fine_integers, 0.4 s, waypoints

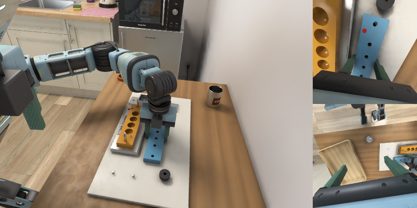R 398 -167 319, 0 0 -100, 0 100 0, 110. L 594 158 25, 0 0 -100, 99 -15 0, 52. Base. Camera 568 -329 529, 3 80 -60, 100 0 5
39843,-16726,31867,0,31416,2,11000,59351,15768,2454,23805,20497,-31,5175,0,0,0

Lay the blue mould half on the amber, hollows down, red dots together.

39841,-16726,31867,0,31416,2,11000,59020,15926,7280,23729,20461,-69,4323,3,-5,-1
